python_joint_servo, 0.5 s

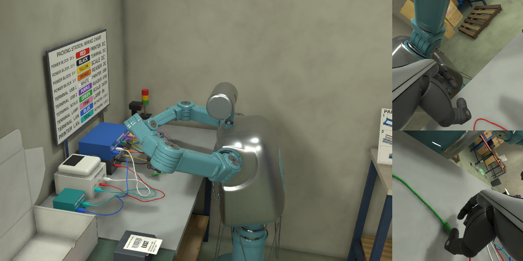R joints 109 22 -92 91 124 -66 -75, 482 12 26, 13 12 -98, -69 72 0, 12, tips 17 27 106, 17 67 108, 6 43 75. L joints 144 47 -111 105 -33 110 56, 395 242 163, 0 -7 -100, 100 -3 0, 13, tips 18 -27 107, 18 -66 108, 6 -43 74. Torso joints 141. Base. Camera -2 1637 974, 16 -90 -40, -98 -19 4
right.servo_j([1.902, 0.386, -1.602, 1.595, 2.159, -1.158, -1.315])
right.gripper.move(0.012)
right.move_thumb(0.017, 0.027, 0.106)
right.move_index(0.017, 0.067, 0.108)
right.move_middle(0.006, 0.043, 0.075)
left.servo_j([2.510, 0.828, -1.934, 1.832, -0.570, 1.921, 0.983])
left.gripper.move(0.013)
left.move_thumb(0.018, -0.027, 0.107)
left.move_index(0.018, -0.066, 0.108)
left.move_middle(0.006, -0.043, 0.074)
torso.move(0.141)
base.move(0.000, 0.000, 0.000)

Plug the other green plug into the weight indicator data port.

right.servo_j([1.902, 0.387, -1.602, 1.595, 2.159, -1.159, -1.316])
right.move_thumb(0.018, 0.028, 0.107)
right.move_index(0.017, 0.066, 0.108)
left.servo_j([2.705, 1.052, -2.116, 1.841, -0.571, 2.011, 1.007])
left.move_thumb(0.017, -0.027, 0.107)
left.move_index(0.017, -0.066, 0.108)
left.move_middle(0.006, -0.043, 0.075)
